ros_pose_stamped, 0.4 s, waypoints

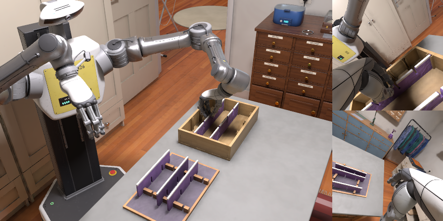R 550 -118 309, 0 0 -100, 100 0 0, 104, tips 9 -10 133, 25 112 135, 7 113 135, -11 113 131. L 504 433 81, -3 -2 -100, 96 28 -3, 5, tips 17 -40 134, 26 -61 136, 7 -60 135, -11 -59 131. Base. Camera 1366 -418 893, -68 49 -55, 60 80 -3
right_pose: {position: {x: 0.5500, y: -0.1175, z: 0.3089}, orientation: {x: -0.707, y: -0.707, z: 0.002, w: 0.000}}
right_gripper: {position: 0.1037}
right_thumb: {thumb_x: 0.0088, thumb_y: -0.0100, thumb_z: 0.1331}
right_index: {index_x: 0.0249, index_y: 0.1122, index_z: 0.1349}
right_middle: {middle_x: 0.0065, middle_y: 0.1127, middle_z: 0.1353}
right_ring: {ring_x: -0.0114, ring_y: 0.1131, ring_z: 0.1313}
left_pose: {position: {x: 0.5043, y: 0.4331, z: 0.0810}, orientation: {x: -0.598, y: -0.801, z: 0.017, w: 0.007}}
left_gripper: {position: 0.0046}
left_thumb: {thumb_x: 0.0168, thumb_y: -0.0399, thumb_z: 0.1341}
left_index: {index_x: 0.0262, index_y: -0.0611, index_z: 0.1363}
left_middle: {middle_x: 0.0066, middle_y: -0.0603, middle_z: 0.1353}
left_ring: {ring_x: -0.0114, ring_y: -0.0590, ring_z: 0.1307}
base: {forward: 0.0000, left: 0.0000, turn_left: 0.000}

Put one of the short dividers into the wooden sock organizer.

right_pose: {position: {x: 0.5495, y: -0.1183, z: 0.3091}, orientation: {x: -0.707, y: -0.707, z: 0.001, w: 0.000}}
left_pose: {position: {x: 0.5165, y: 0.3885, z: 0.1284}, orientation: {x: -0.472, y: -0.881, z: 0.016, w: 0.007}}
left_gripper: {position: 0.0133}
left_thumb: {thumb_x: 0.0156, thumb_y: -0.0361, thumb_z: 0.1343}
left_index: {index_x: 0.0251, index_y: -0.0656, index_z: 0.1349}
left_middle: {middle_x: 0.0066, middle_y: -0.0647, middle_z: 0.1353}
left_ring: {ring_x: -0.0114, ring_y: -0.0661, ring_z: 0.1316}
